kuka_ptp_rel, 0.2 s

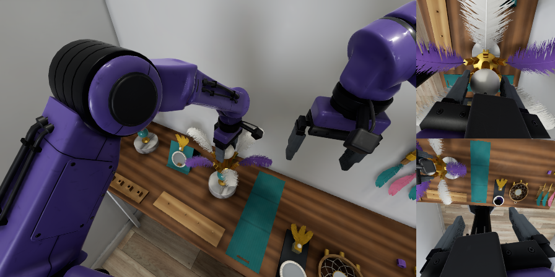R joints 150 39 60 110 100 108 -157, 401 -139 447, 0 0 -100, 0 -100 0, 94. L joints 137 -13 18 83 13 -62 106, 539 57 239, 0 0 -100, 91 -42 0, 63. Torso joints 825. Base. Camera 128 19 741, 66 17 -73, 24 -97 0

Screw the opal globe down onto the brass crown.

L: PTP_REL {A1 -0.12, A2 0.04, A3 0.03, A4 -0.14, A5 -0.09, A6 -0.06, A7 0.07}
